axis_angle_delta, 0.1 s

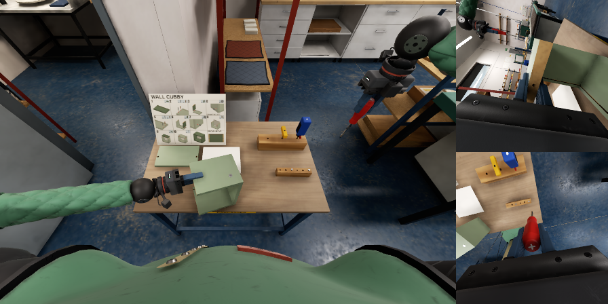R 582 -449 470, 0 0 -100, 0 -100 0, 27. L 447 109 246, 31 -94 -10, -4 10 -99, 16. Base. Head 0 54. Camera 132 -1 860, 58 0 -82, 0 -100 0

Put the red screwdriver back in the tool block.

right position: 0.0 0.0 0.0; gripper: 0.0
left position: 1.1 -0.8 1.5; rotation: 0.95 0.30 -0.08 6.9; gripper: 0.0
